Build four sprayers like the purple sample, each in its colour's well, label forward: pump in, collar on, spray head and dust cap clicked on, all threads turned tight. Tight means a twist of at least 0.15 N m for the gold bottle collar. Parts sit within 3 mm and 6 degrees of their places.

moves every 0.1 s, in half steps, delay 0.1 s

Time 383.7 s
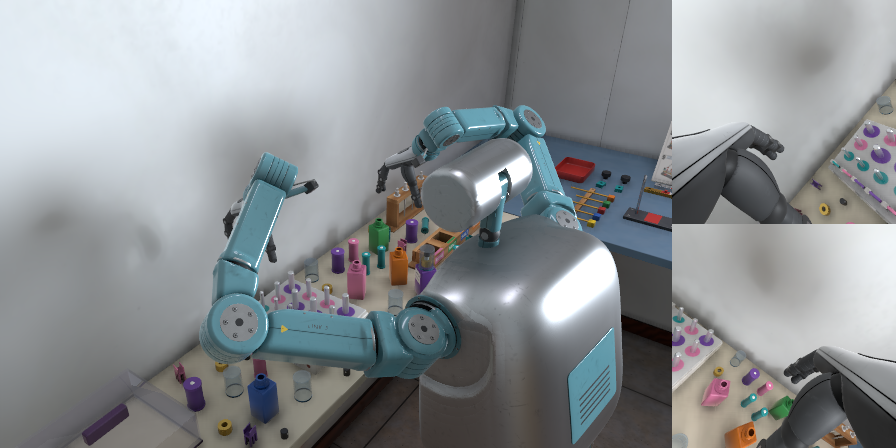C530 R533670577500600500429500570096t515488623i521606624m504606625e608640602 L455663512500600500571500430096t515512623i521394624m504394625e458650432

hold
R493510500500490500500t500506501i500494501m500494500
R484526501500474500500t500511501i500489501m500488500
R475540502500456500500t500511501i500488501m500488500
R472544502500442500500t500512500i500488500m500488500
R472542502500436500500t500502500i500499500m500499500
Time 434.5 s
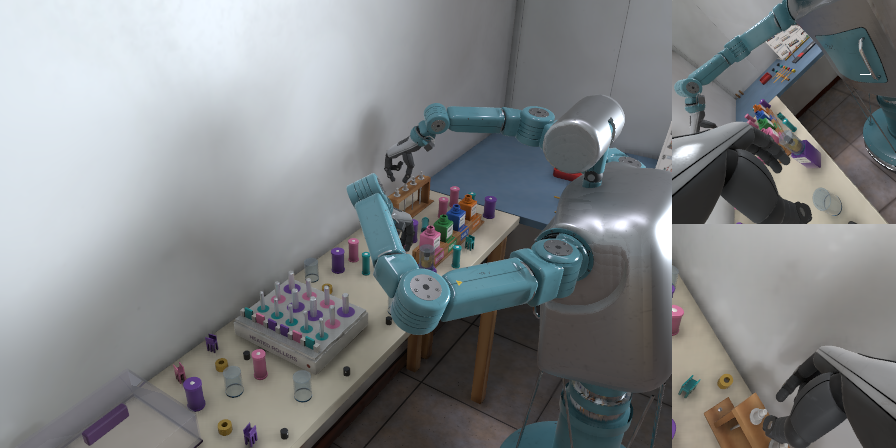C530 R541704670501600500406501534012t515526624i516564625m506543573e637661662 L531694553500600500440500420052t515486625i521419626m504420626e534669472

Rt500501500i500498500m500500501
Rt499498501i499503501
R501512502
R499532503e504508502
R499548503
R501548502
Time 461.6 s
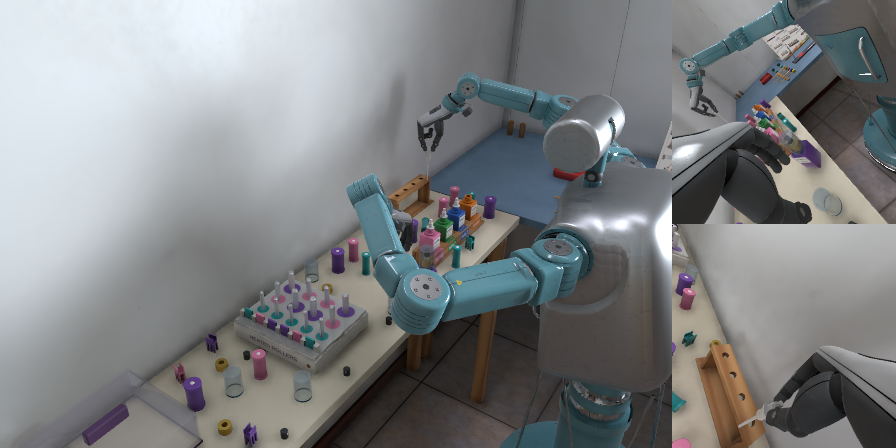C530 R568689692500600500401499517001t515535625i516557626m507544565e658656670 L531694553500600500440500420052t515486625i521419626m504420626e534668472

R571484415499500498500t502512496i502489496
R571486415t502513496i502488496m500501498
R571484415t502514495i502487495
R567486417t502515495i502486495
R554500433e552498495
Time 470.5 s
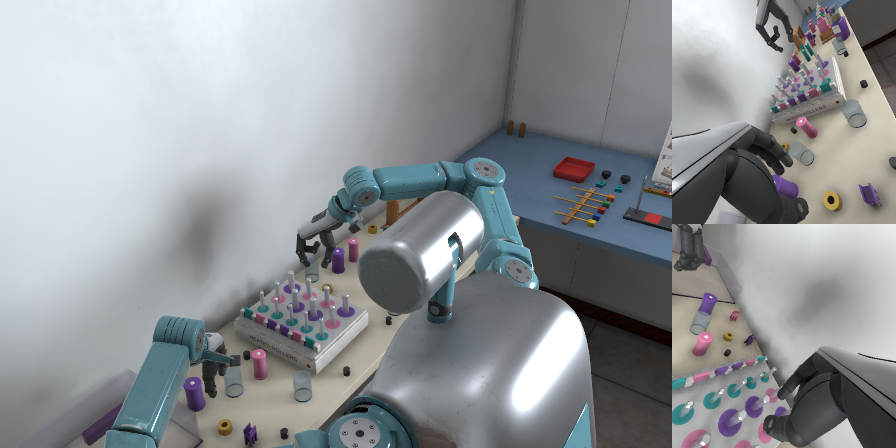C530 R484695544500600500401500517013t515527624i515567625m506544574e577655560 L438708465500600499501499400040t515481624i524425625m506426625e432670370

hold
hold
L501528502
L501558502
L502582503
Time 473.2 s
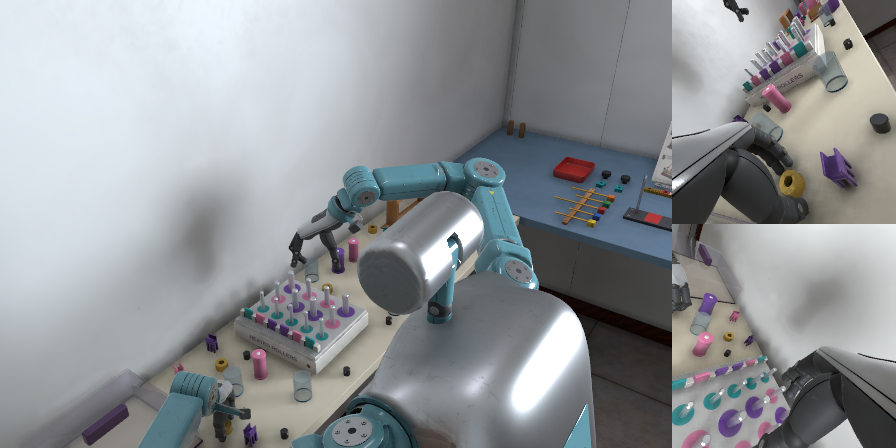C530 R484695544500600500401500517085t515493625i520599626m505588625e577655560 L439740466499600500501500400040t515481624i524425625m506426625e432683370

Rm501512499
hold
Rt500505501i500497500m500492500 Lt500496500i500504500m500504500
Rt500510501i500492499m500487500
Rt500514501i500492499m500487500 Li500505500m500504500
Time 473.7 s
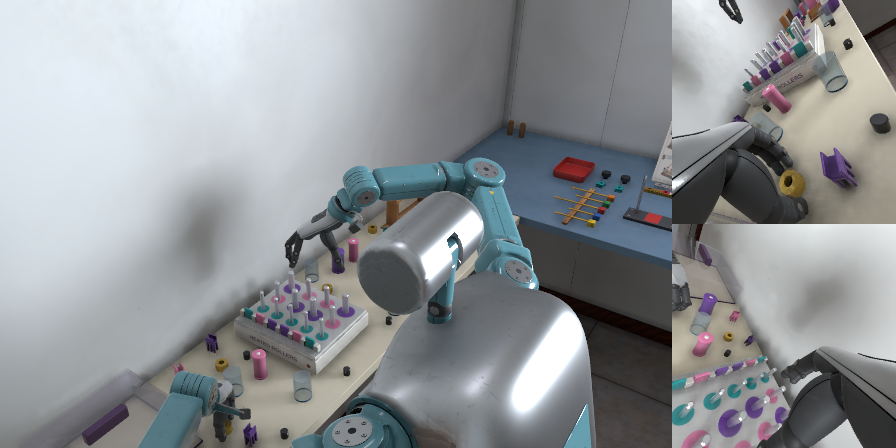C530 R484695544500600500401500517094t515491624i523598627m506601625e577655560 L439740466499600500501500400037t515479624i524427625m506427625e432683370

Rt500513500m500489500 Lt500497500i500504500m500504500
Rt500512500i501494499m500488500 Lt500497500i500504500m500504500
Rt500512500i500489500m500488500 Li500504500m500504500
Rt500513500i500487500m500488500 Lt500497500i500504500m500504500
Rt500511500i500488500m500495500 Lt500497500i500504500m500504500
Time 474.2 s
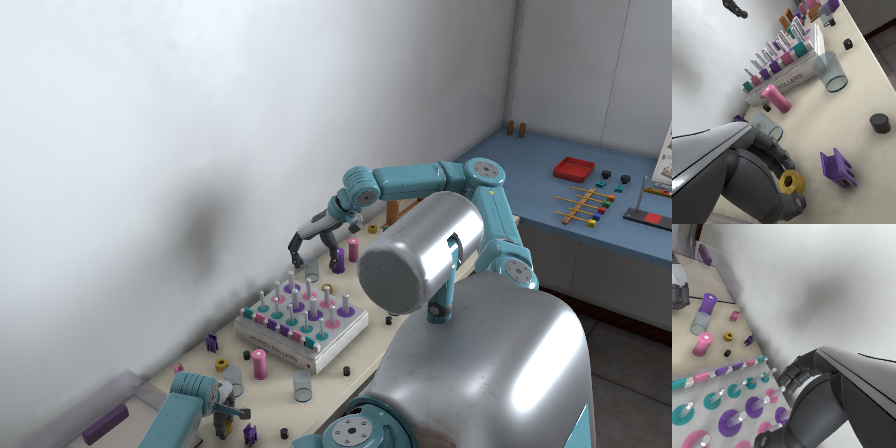C530 R484695544500600500401500517058t515510624i524585625m506581625e577655560 L439740466499600500501500400026t515475624i524434625m506434625e432683370

Rt500503500i500495500m500495500 Li500505500m500504500
Rt500502500i500495500 Lt500502500i500505500m500504500
Rt500499500i500499500m500499500 Lt500496499i500502499m500501499
Rt501508499i500495500m500496499 Lt501486497i499504498m500504498
Rt501500500i501500500m501500500 Lt502476493i499507497m500507496
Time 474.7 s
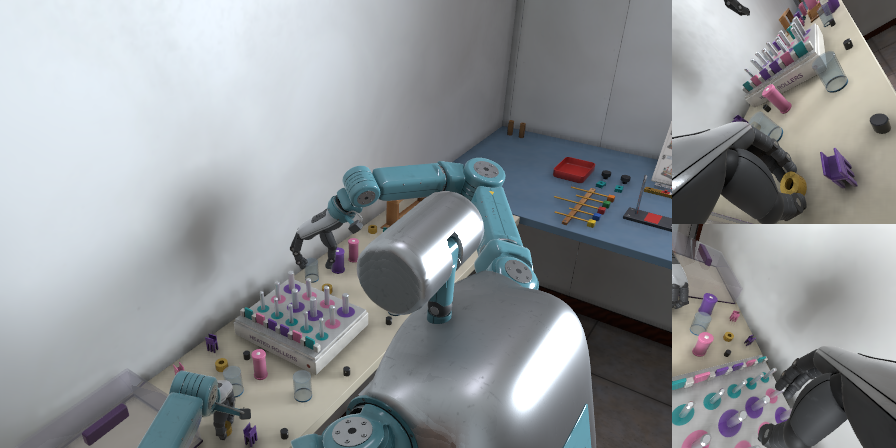C530 R484695544500600500401500517043t515517624i524575625m506575625e577655560 L439740466499600500501500400022t515475624i524438625m506437625e432683370

Rt500509499i500496499m500495499 Lt502477493i498509497m499509496
R491506494t499499500i500501500m500501500 L502484499i498511497m499510496
R476518485 L505458497i498512496m499511496
R453532473m500502501 L510430493
R436542461 L515412490m500510496
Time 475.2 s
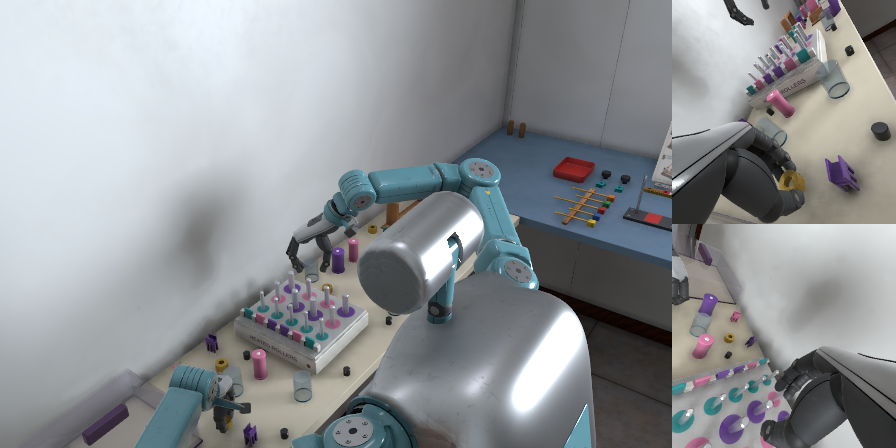C530 R480697541500600500401500517038t515521624i524574625m506574625e575655560 L439734465499600500501500400019t516471624i524437625m505437625e432681370

R425548456 L517406489
R424552454e415504484 L517404489
R424552454 L519404490
R423552453 L519404490e501456502
R421552454 L517416489e502462499
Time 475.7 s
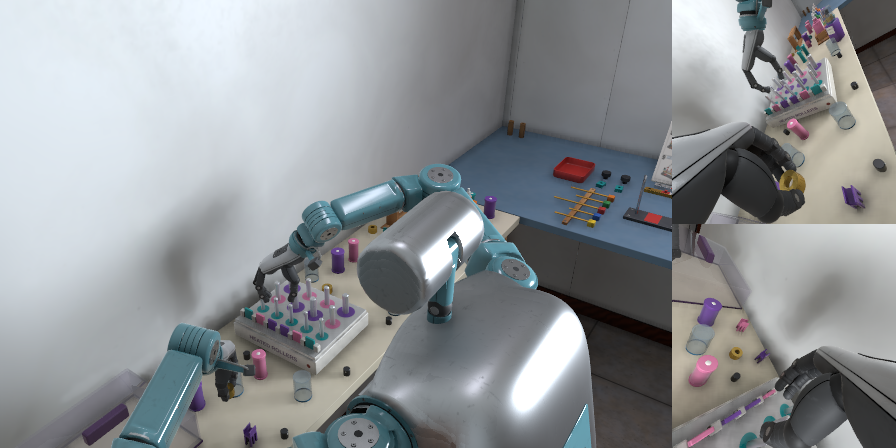C530 R461710530501600500401501517040t515520624i524574625m506574625e553656557 L444709462499600500501500400019t516472624i524437625m506438625e432672368

R422552455 L512432492e502470499
R424552454 L508456494501500497500
R424552454 L503480498
R425550456 L500496500
R430546460
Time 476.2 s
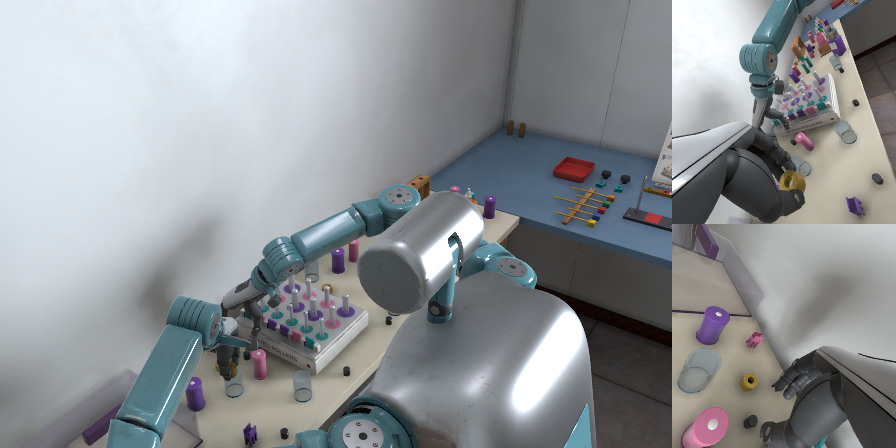C530 R440724517501600500401501517040t515520624i524574625m506574625e531664547 L446696461500600500501500400019t516472624i524437625m506438625e433665367

R445536467
R464522478e469512468
R482510491
R492502498
R498502501
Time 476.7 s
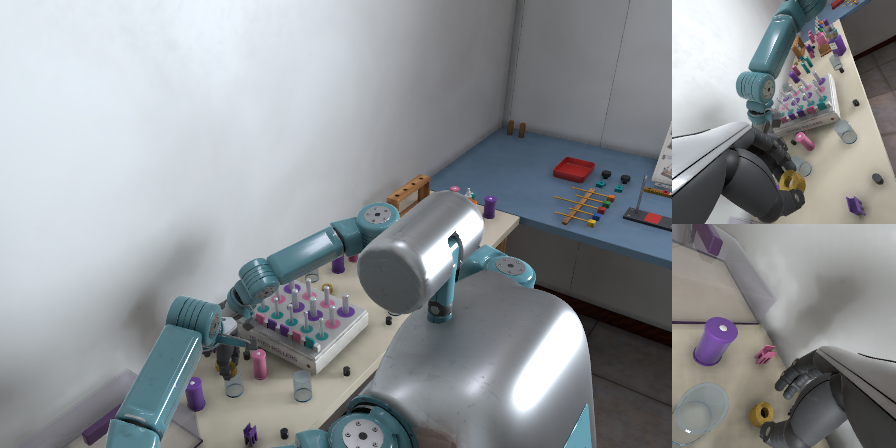C530 R430731511500600500401500517040t515520624i524574625m506574625e520669536 L446696461500600500501500400019t516472624i524437625m506438625e433665368

hold
hold
R500518500
R501538502
R501544502 Lt500479493
R500534500
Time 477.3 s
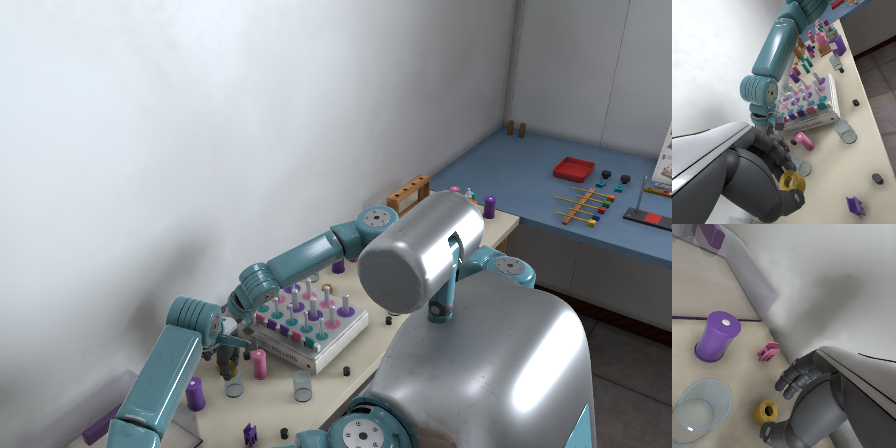C530 R430735511500600500401500517040t515520624i524574625m506574625e519672536 L446696461500600500501500400019t516472624i524437625m506438625e433665368

R499520498
hold
hold
hold
Rt500505500i500495500m500495500
hold
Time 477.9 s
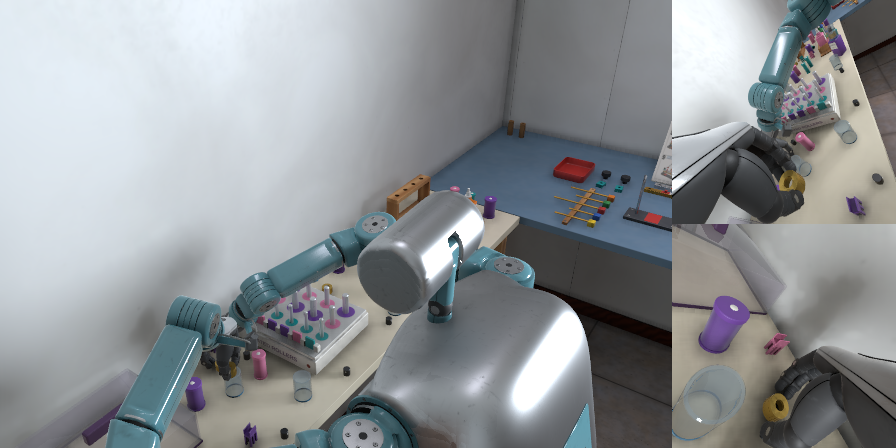C530 R429740511500600500401500517039t515520624i524574625m506574625e519675536 L446696461500600500501500400019t515472624i524437625m506437625e433665368

Ri500495500m500495500
Rt500503500i500495500m500495500
Rt500503500i500495500m500495500
Rt500503500i500495500m500495500
Rt500503500i500495500m500494500
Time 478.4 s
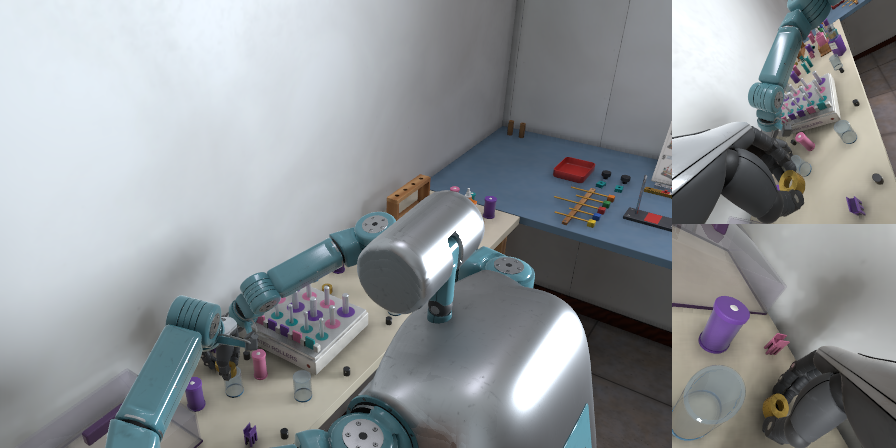C530 R429740511500600500401500517025t515526624i524566625m506566626e519675536 L446696461500600500501500400019t515472624i524437625m506437625e433665368

Rt500499500i500495500m500494500 Lt502478493
Rt501507498i499497499m500497498
Rt502517495i499494497m500494496
Rt502526492i498492497m500492495
Rt502523493i499491497
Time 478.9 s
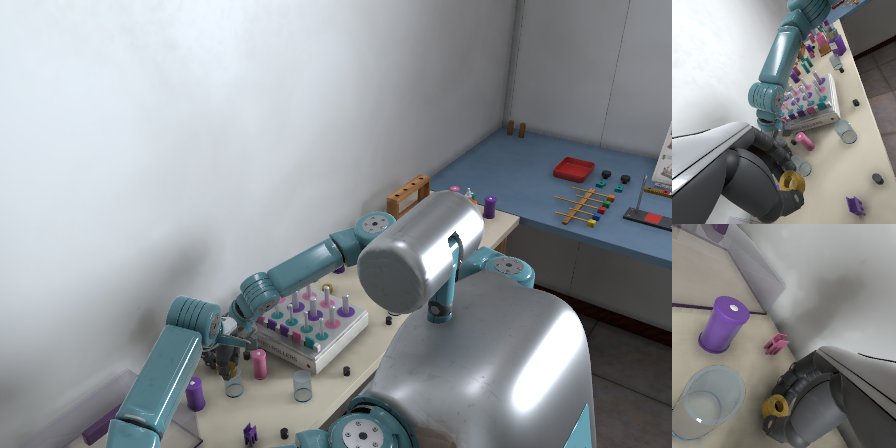C530 R429740511500600500401500517021t516527624i524563625m506563625e519675536 L446696461500600500501500400019t515472624i524437625m506437625e433665368

R503482501i498489497m499490496
R507446503
R521418510500494500500e524450525
R543410517500482500500e545444542
R560424525500466500500e563458555
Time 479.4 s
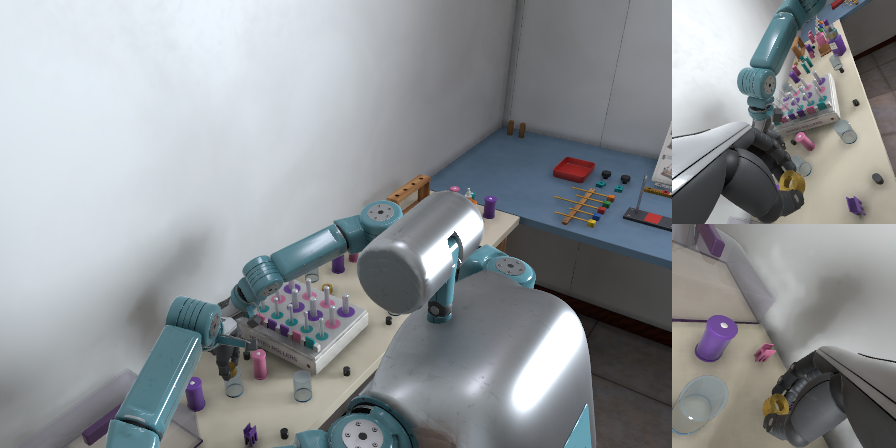C530 R433727512500600500401500514020t516529624i524564625m506563625e521669538 L446696461500600500501500400019t515472624i524437625m506437625e433665368

R569446528499448498500
R569464528499436498500
R564474527499432498500
R560480525500432500500
R556482523500432500500
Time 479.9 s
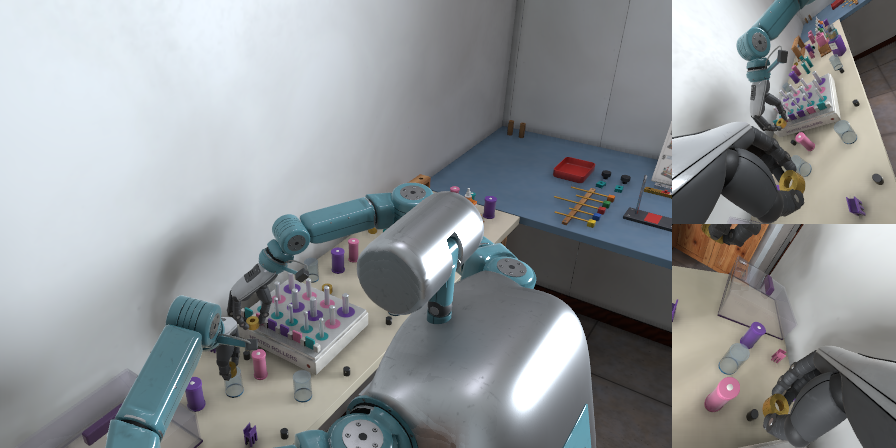C530 R450715519500600500407500464020t516529624i524564625m506563625e538665552 L446696461500600500501500400019t515472624i524437625m506437625e433665368

R553484522499432498500
R550484522499432498500t500521493e511516505
R550486522499432498500e501510502
R550486522499432498500e496506498
R549486520499432498500e489504495
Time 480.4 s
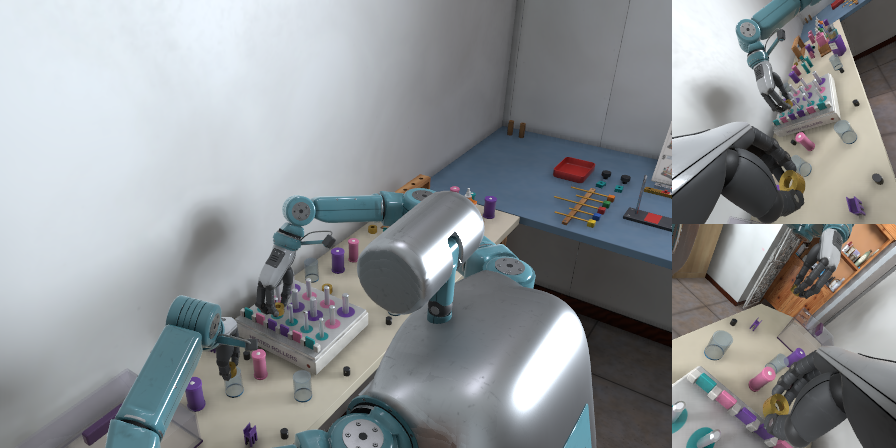C530 R464711525500600500444500417020t515529624i524563625m506563625e544670555 L446696461500600500501500400019t515472624i524437625m506437625e433665368

R548484521500432500500e486500493
R549486520499432498500e483498492
R549484520499430498500e482494491
R552484521501430497500e484492491 Lt503478493
R553482522502432499500e488490493
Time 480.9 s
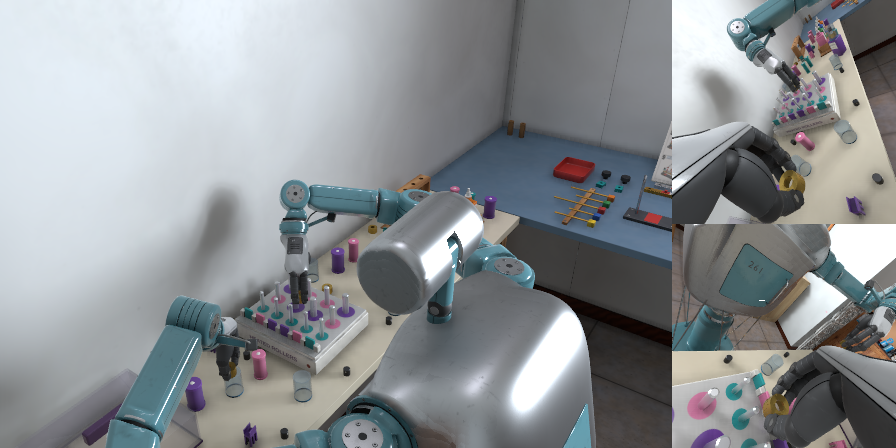C530 R477706531499600499504499400020t515529624i524563625m506563625e542670554 L446696461500600500501500400019t515472624i524437625m506437625e433665368

R556482523502432499500e495488496
R559482523502432499500e504472499
R563482526501434497500e518454502
R569478528501436497500e528430503
R563480526499446498500e536424500
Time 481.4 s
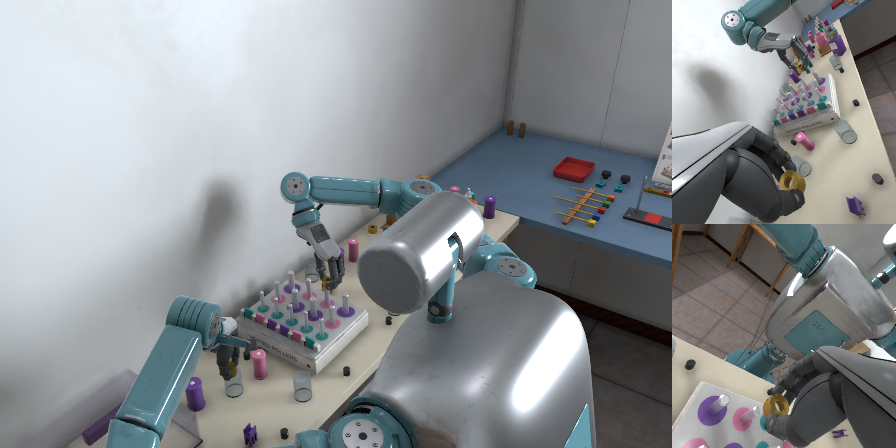C530 R492701537499600500560500420020t515529624i524563625m506563625e542663554 L446696461500600500501500400019t516472624i524437625m506438625e433665368

R547482520499464498500e525444498
R528490513500482500500e516468499
R511496505500492500500
R503500501
L500500500
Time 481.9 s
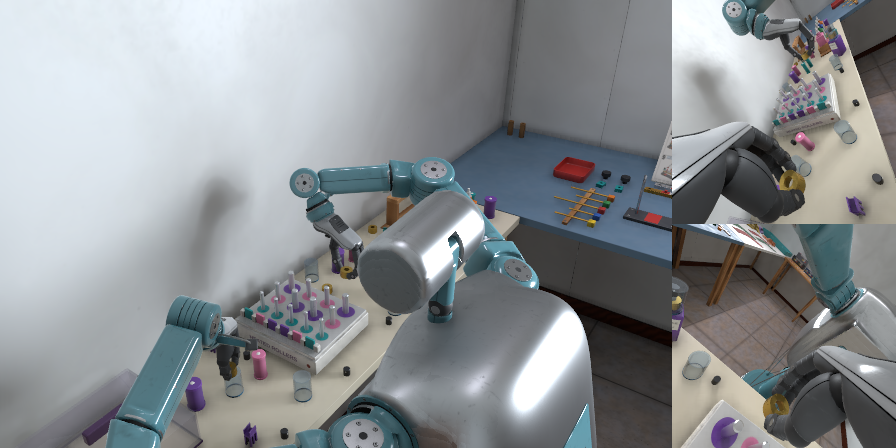C530 R501698541500600499578500437020t515529624i524563625m506563625e549651554 L446696461500600500501500400019t516472624i524437625m506438625e433665368

hold
B500498500
B500492500
B500483500
B500473500
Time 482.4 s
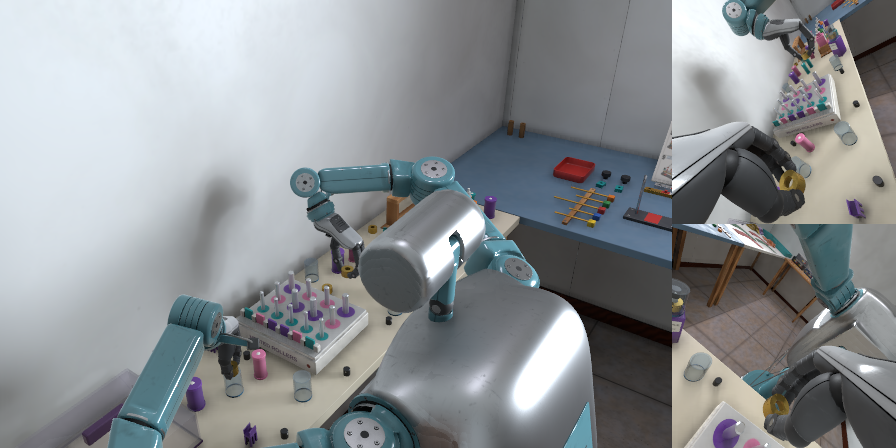C530 R502698542500600500578500437020t515529624i524563625m506563625e549651555 L447696462500600501501501400019t516472624i524437625m506438625e434665369

B499464500
B499457500
Rm500491497 B499451499
B500445499
B500440500
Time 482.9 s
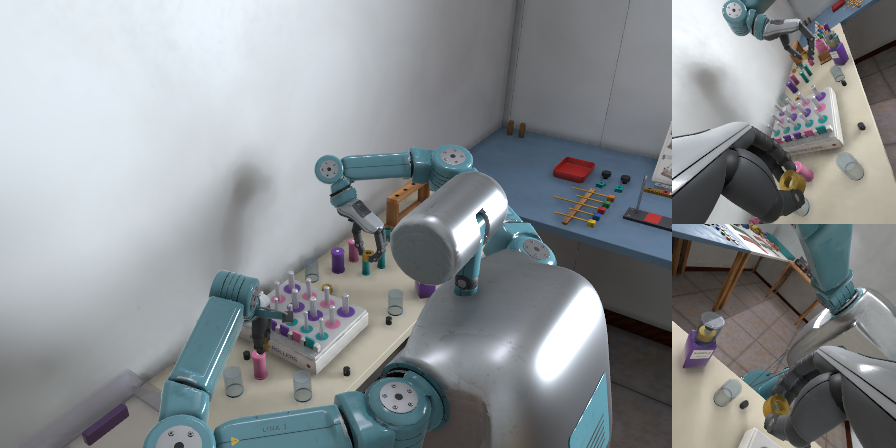C530 R516698560500600500577500437020t515529624i524563625m506563625e562651571 L461696480500600500501500400019t516472624i524437625m506438625e446665385

B499436500
B499433500
B499431499
B499431499
B499432500
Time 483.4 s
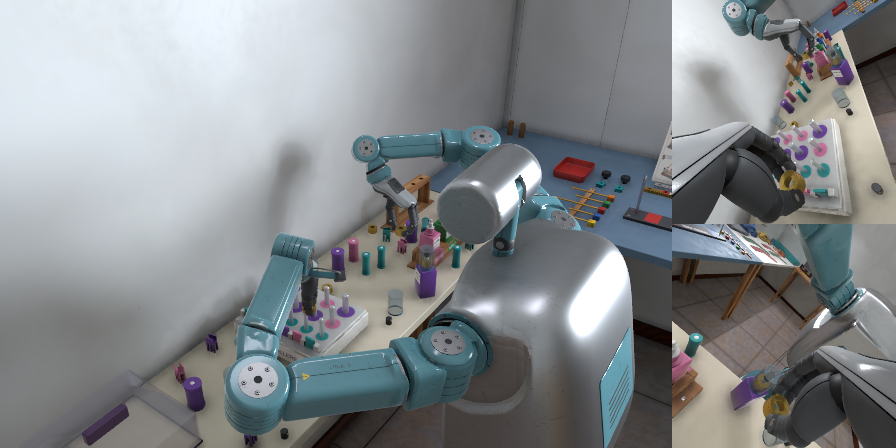C530 R539698590500600499577500437020t514529624i524563625m506563625e584651599 L484696510500600500501500400019t516472624i524437625m506438625e467665413

B500434500
B500438500
B499442499
B499448499
B499454500
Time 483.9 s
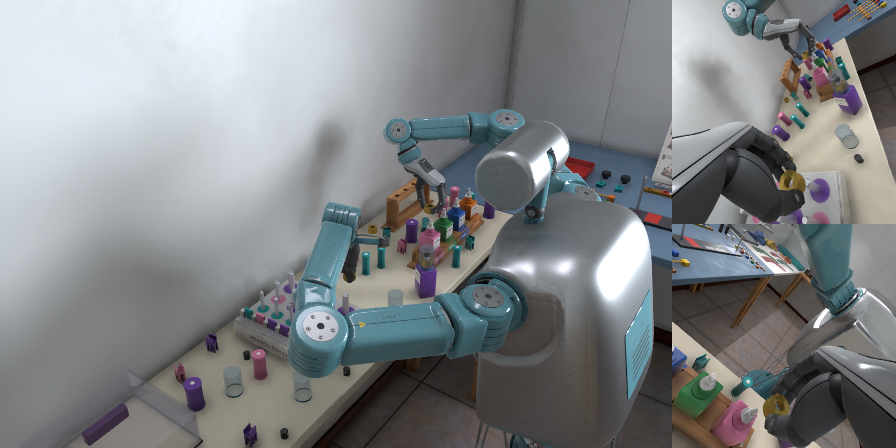C530 R560698617500600499577500436020t514529624i524563625m506563625e606651627 L505696537500600500500500400019t516472624i524437625m506438625e489665442

B500461500
B500469500
B500478500
R499500498502500499500 B500487500
hold
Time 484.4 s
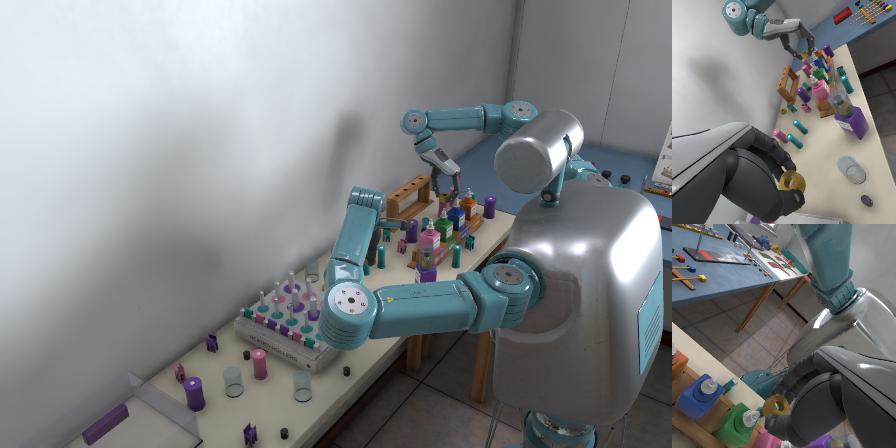C530 R571698631500600499577500436020t514529624i524563625m506563625e618651643 L516696551500600500500500400019t516472624i524437625m506438625e501665457

hold
hold
hold
hold
hold
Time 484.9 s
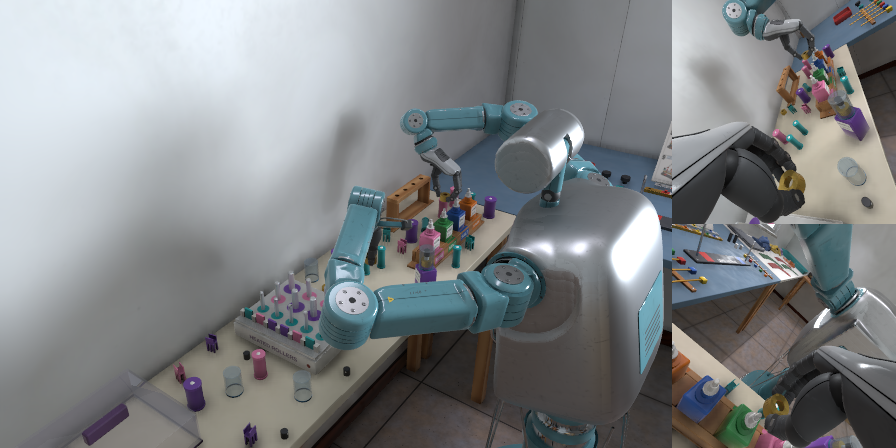C530 R571698631500600500577500436020t514529624i524563625m506563625e618651644 L516696552500600500500500400019t516472624i524437625m506438625e502665458

R500502500 Lt501478493
R501518502
R499534503
R499528503
hold
hold
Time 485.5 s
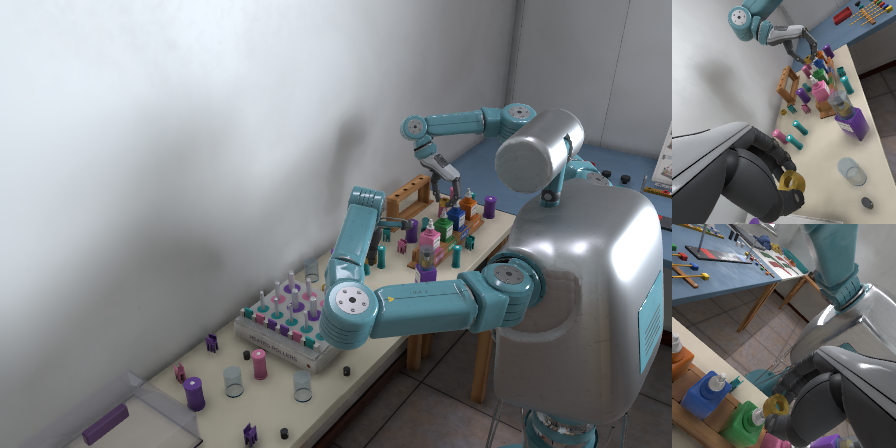C530 R571703632500600500577500436020t514529624i524563625m506563625e618654645 L516696552500600500500500400019t515471624i524437625m506438625e502665458

hold
R500506500
R500512500t502520494i498488496m500490496
R500518500
R500518500
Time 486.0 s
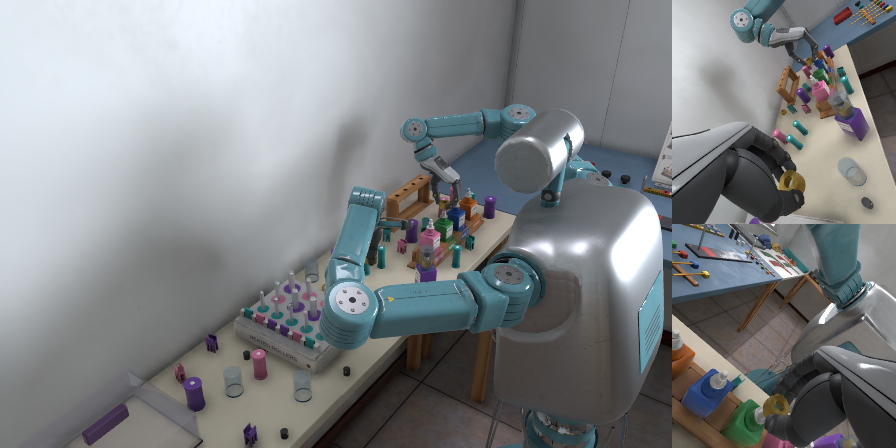C530 R571705632500600500577500436020t514529624i524563625m506563625e618654645 L516696552500600500500500400019t515471624i524437625m506438625e502665458

R500518500
R500518500
R500520500
R500520500
R500518500e500502500
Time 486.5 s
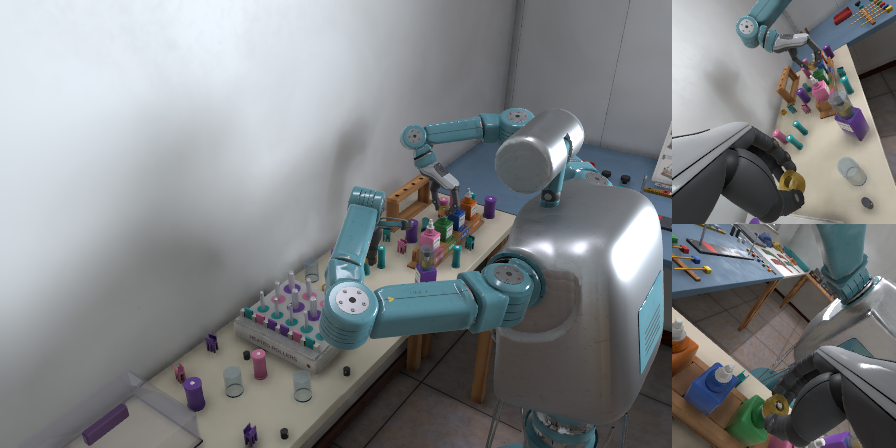C530 R571710632500600500577500436020t514529624i523563625m506563625e618657645 L516696552500600500500500400019t515471624i524437625m506438625e502665458

R500514500
R500508500
hold
hold
hold
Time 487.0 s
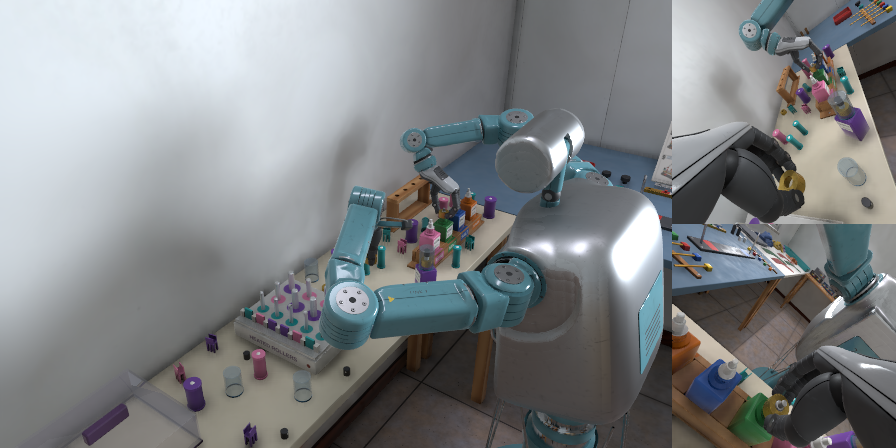C530 R571712632500600500577500436020t515528624i523563625m506563625e618657645 L516696552500600500500500400019t515471624i524437625m506438625e502665458

R500504500500506500500t502523492
R500504500500528500500t502524492i498487495m500490496
R500504500500556500500
R500504500501584502500e555500518
R500502500501602502500
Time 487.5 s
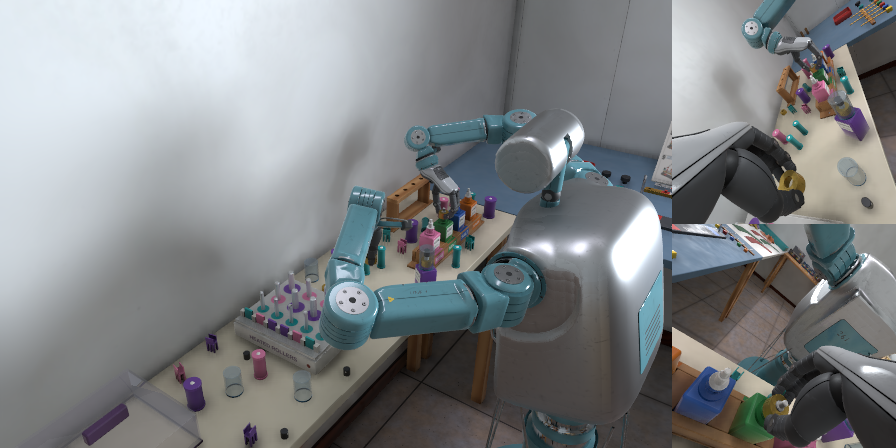C530 R571713632500600500557500418020t514528624i523563625m506563625e621658647 L516696552500600500500500400019t515471624i524437625m506438625e502665458

R503502501500610500500e590500520
R503502501498612501500
R503502501498612501500e604500508
R501502502498612501500
R500502500500612500500
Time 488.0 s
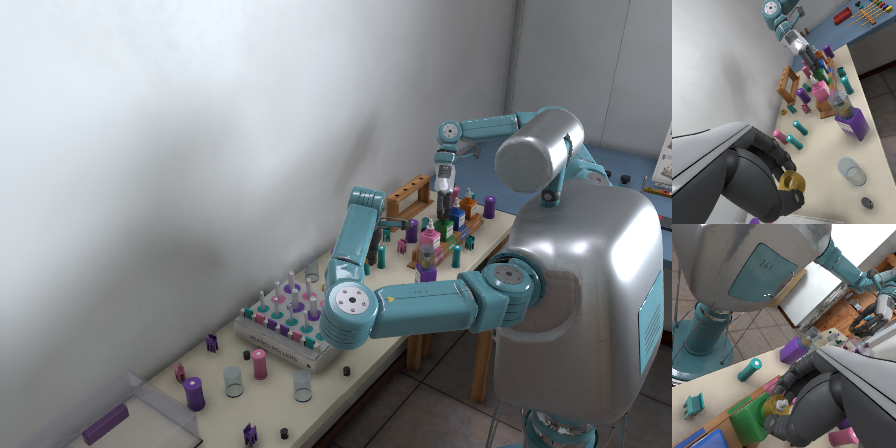C530 R571713632500600501462501407020t514528624i523563625m506563625e644658651 L516696552500600500500500400019t515471624i524437625m506438625e502665458

R502502499500610500500e586498489 Le500498500
R502500499498600501500
R501500497499590503500
R501502497501584502500t503525491
R501502497500582500500e518504498
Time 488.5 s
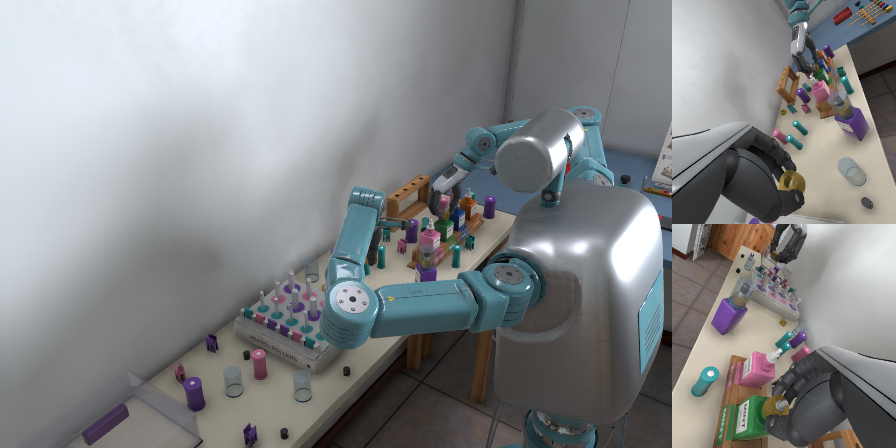C530 R571713631500600500404500473020t514528624i523563625m506563625e664657649 L516696552500600500500500400019t515471624i524437625m506438625e502664458

R500502500500582500500e498512504
R500502500500588500500e476518511
R499502498500596500500
R497502499498602501500
R497502499500608500500
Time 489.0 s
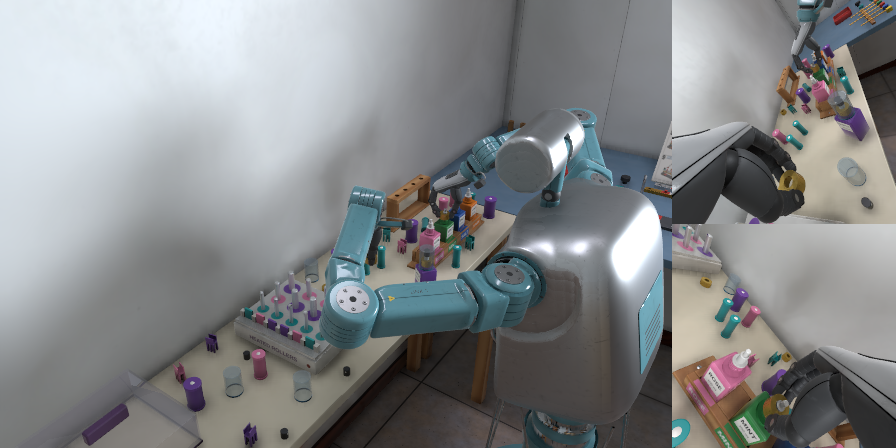C530 R571713631500600500414500551019t514529624i524563625m506563625e661659650 L516696552500600500500500400019t515471624i524437625m506438625e502664458

R499502498500612500500e381454495
R499502498500612500500
R498502501501612497500e382468477
R500502500501612497500e391462466
R500502500501612497500e405448455
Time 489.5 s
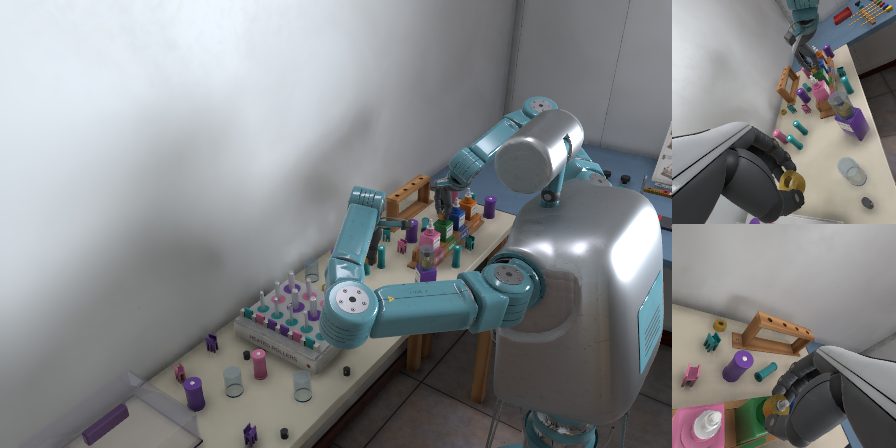C530 R571713631499600500497500600019t514529624i524563625m506563625e633650648 L516696552500600500500500400019t515471624i524437625m506438625e502665458

R500502500501612497500e418446449
R499500498499592498500
R499500498500550500500
Rt504524492
hold
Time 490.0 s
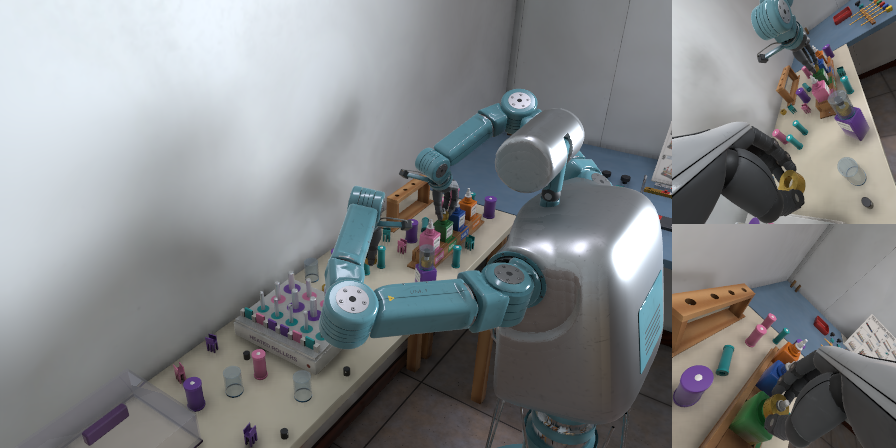C530 R571713631500600500564500577019t514529624i524563625m506563625e616642639 L516696552500600500500500400019t515471624i524437625m506438625e502664458

hold
hold
Rt503520494i499490497m500491497
R500502500500498500500t501508498i499496499m500497499
R501502502500492500500t500499500i500501500m500501500
R501502502500484500500m500501500
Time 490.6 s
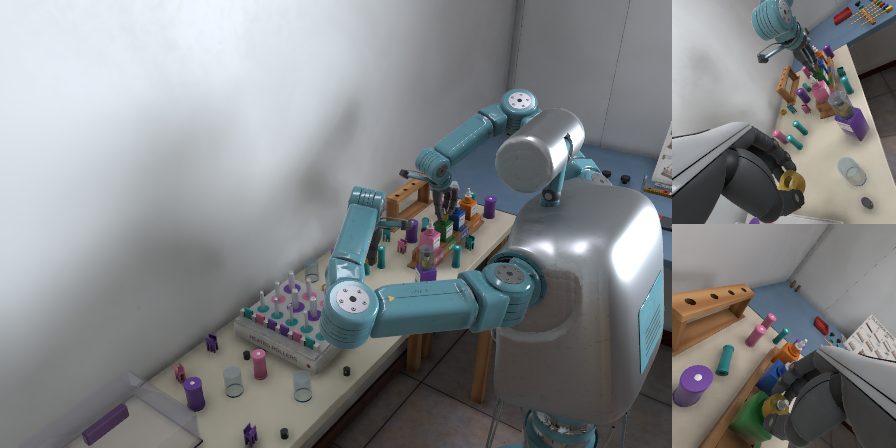C530 R571713631500600501563500578021t515528624i524564625m506563625e616642639 L516696552500600500500500400019t515471624i524437625m506438625e502664458

R500502500500464500500t499498500i500501500m500502500
R500500500500442500500t500498500i500502500m500502500e533490510 Lt501478492
R500500500500418500500t500495500i500505500m500506500
R500500500500400500500t500495500i500507500m500507500e573498523
R502500499499390498500i500505500 Li497512496m501509496
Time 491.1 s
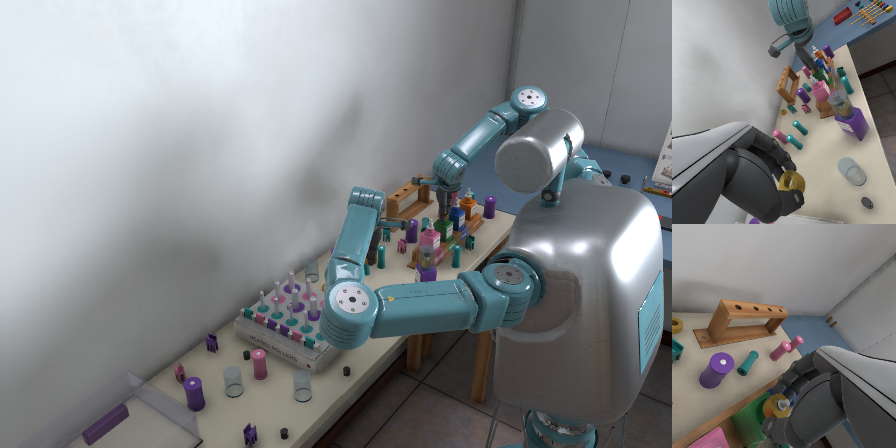C530 R571713631500600500517500599030t515524624i524568625m506568625e623641641 L516696552500600500500500400019t515471624i524437625m506437625e502665458

R503500501499388498500e611520530
R501500502498390501500
R502500499498390501500
R500500500500394500500
R499500503500398500500
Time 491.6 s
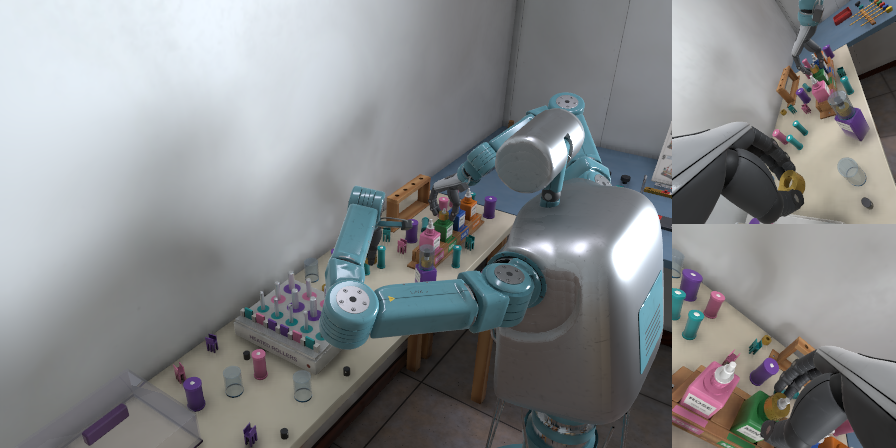C530 R571713631501600500425501566036t515521624i524572625m506572625e651648648 L516696552500600500500500400019t515471624i523437625m507437625e502664458

R501500502500404500500
R501500502498410501500
R499500503498414501500
R499500503501414502500e500530507
R498500501501414502500e481536510 Le500500500
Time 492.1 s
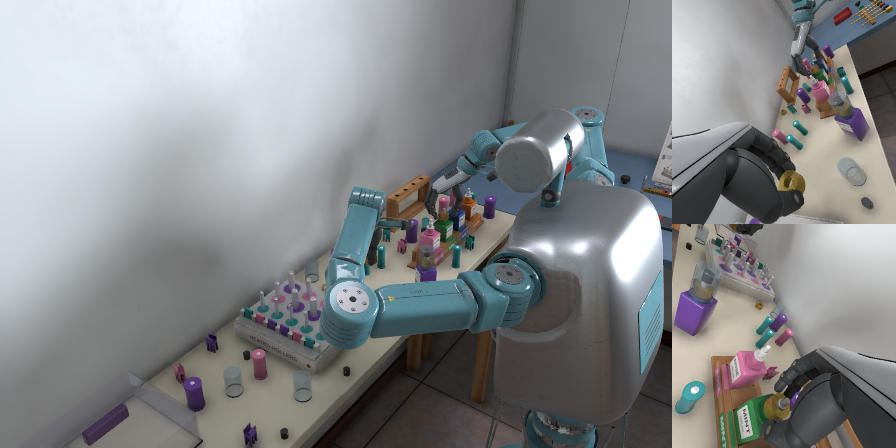C530 R571713631500600500401500489036t515521624i524572625m506572625e666658648 L516696552500600500500500400019t515471624i523437625m507437625e502665458

R500502500500406500500e461540514
R500500500500396500500
R499500498500390500500
R499500498500388500500
R499500498500388500500
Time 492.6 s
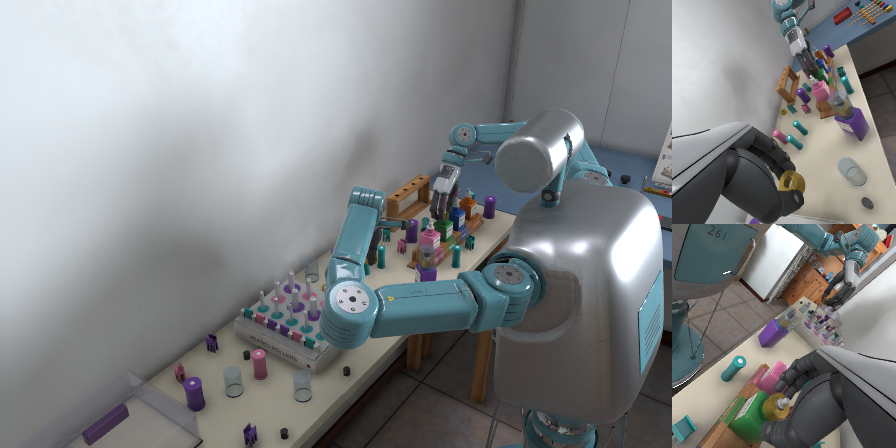C530 R571713632500600500448500415036t515521624i524572625m506572625e654665652 L516696552500600500500500400019t515471624i523437625m507437625e502665458

R500500500500388500500e396494495
R500500500502388499500
R500500500503388501500e401486481
R500502500503388501500
R498500501503388501500e425470473 Lt503478493i499511497m499509497
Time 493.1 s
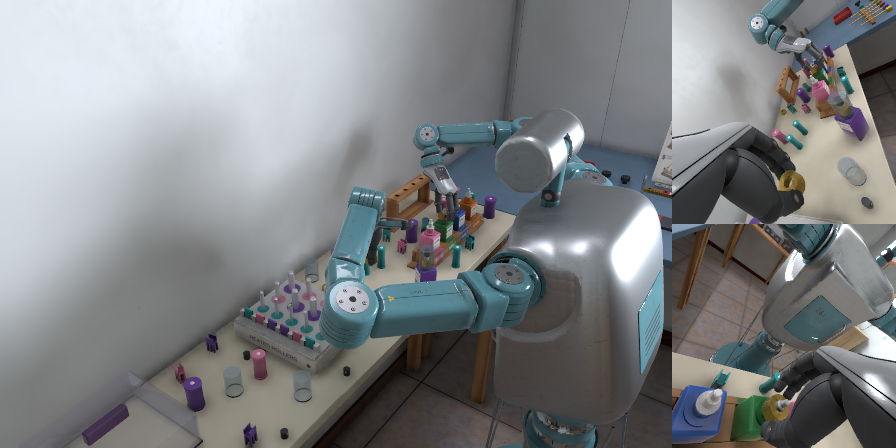C530 R571713631499600499546499411036t515521624i524572625m506572625e628665650 L516696552500600500500500400019t515471624i523437625m507437625e502665458

R498500501503388501500e435442467
R500498500503388501500e451432465
R503498501502416499500e468450473
R501500502502462499500 Li498513496m499511496
hold
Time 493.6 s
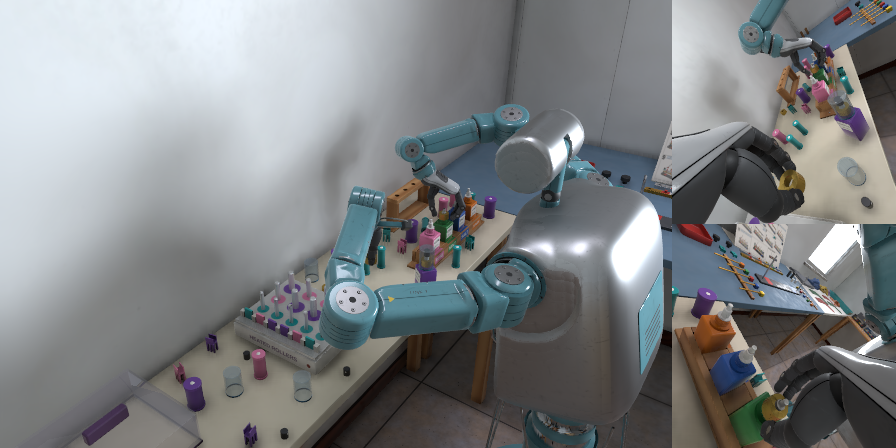C530 R571713631500600500598500478036t515521624i524572625m506572625e613653642 L516696551500600500500500400019t516471624i523436626m507436625e502665458

R500502500500500500500
hold
Rt500501500m500499500
Rt500505500i500496500m500495500
hold
R500500500500504500500i500496500m500495500
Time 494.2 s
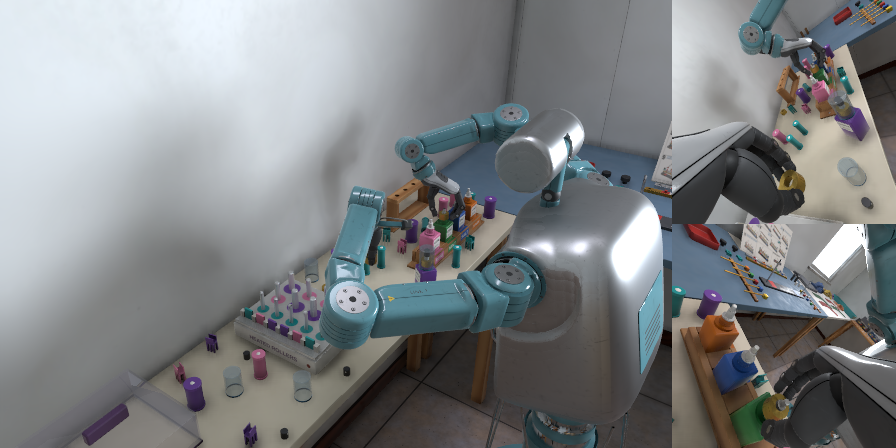C530 R571713631500600500598500479032t515523624i524570625m506570625e613653642 L516696552500600500500500400019t516471624i523437626m506437625e502665458

R500500500500508500500t500503500i500496500m500495500
R500500500500524500500t500503500i500496500m500495500
R500502500500548500500t500503500i500496500m500495500e512502507
R500502500500574500500t500499500i500496500m500499500
R501500502500596500500t501505499i499498500m500497499e541502518
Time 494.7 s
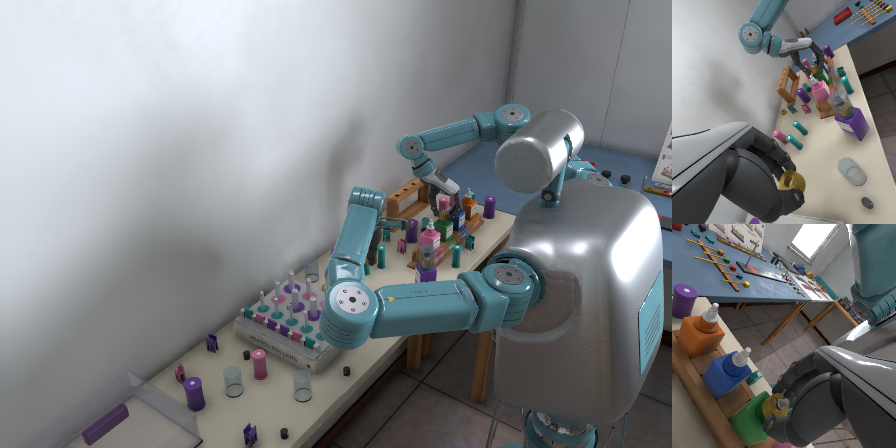C530 R571713631500600500589500455023t514526624i524565625m506564626e614653643 L516696552500600500500500400019t516471624i523437626m506437625e502665458

R501500502500608500500t502516496i499494498m500493497
R500500500500612500500t503526491i498491496m499488494
R500500500500610500500t503524492
R500500500500610500500t503524491i498489496m499487494 Lt501479493
R500498500500612500500
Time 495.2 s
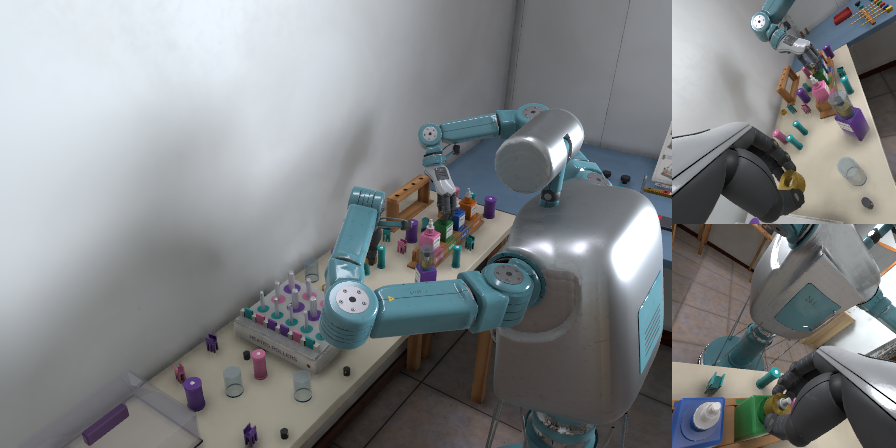C530 R571714632500600500512500401019t515529624i524564625m506563625e630655649 L516696552500600500500500400019t516471624i523437626m506437625e502665458

R501500502500612500500
R501500502501612502500e602498498 Le500500500
R502500499501612502500
R501498497499602503500e575490486
R499500498498590501500
